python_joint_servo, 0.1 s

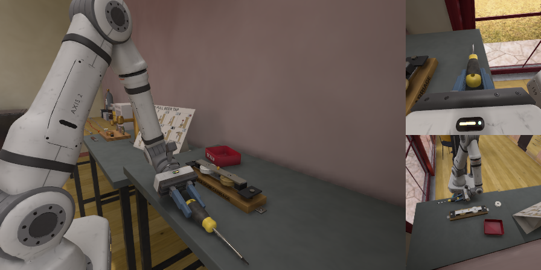R joints -38 23 140 -60 74 -17, 375 10 873, 22 -89 -40, -97 -24 1, 31. Torso joints 382. Camera 220 -402 1170, 39 89 -24, 92 -40 0
arm.servo_j([-0.663, 0.402, 2.435, -1.048, 1.293, -0.299])
arm.gripper.move(0.031)
torso.move(0.382)

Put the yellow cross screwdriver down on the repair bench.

arm.servo_j([-0.663, 0.421, 2.433, -1.048, 1.280, -0.289])
arm.gripper.move(0.050)
